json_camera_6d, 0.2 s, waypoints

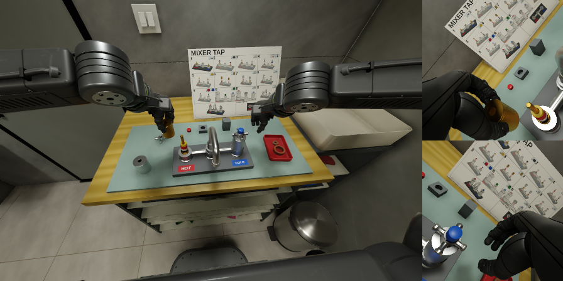R 147 -45 446, 0 67 74, -9 -74 67, 20, tips 13 23 105, 20 56 105, 5 56 105, -8 34 55, -18 33 50. L -128 -47 403, 0 67 74, -14 74 -66, 28, tips 13 -18 105, 20 -58 106, 5 -59 105, -8 -33 49, -18 -34 44. Base. Head -6 48. Camera 444, 0 -67 -74
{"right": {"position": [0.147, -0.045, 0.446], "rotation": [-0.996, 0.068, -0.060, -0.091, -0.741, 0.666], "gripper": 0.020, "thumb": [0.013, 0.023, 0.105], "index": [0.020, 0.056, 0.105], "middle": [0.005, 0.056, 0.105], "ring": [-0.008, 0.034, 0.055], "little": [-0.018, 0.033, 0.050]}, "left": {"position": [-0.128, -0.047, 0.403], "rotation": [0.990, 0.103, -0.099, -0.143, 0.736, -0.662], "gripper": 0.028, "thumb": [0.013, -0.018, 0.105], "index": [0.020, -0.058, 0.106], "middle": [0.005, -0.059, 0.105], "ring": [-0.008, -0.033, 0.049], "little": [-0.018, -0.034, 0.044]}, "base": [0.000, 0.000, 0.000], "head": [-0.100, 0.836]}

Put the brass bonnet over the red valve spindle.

{"right": {"position": [0.148, -0.045, 0.446], "rotation": [-0.996, 0.069, -0.060, -0.091, -0.741, 0.665], "gripper": 0.020, "thumb": [0.013, 0.023, 0.105], "index": [0.020, 0.056, 0.105], "middle": [0.006, 0.056, 0.105], "ring": [-0.008, 0.034, 0.056], "little": [-0.018, 0.033, 0.050]}, "left": {"position": [-0.098, -0.063, 0.376], "rotation": [0.999, 0.023, -0.026, -0.034, 0.742, -0.669], "gripper": 0.013, "thumb": [0.014, -0.034, 0.101], "index": [0.019, -0.048, 0.103], "middle": [0.005, -0.052, 0.102], "ring": [-0.008, -0.034, 0.048], "little": [-0.018, -0.035, 0.043]}, "base": [0.000, 0.000, 0.000], "head": [-0.101, 0.835]}
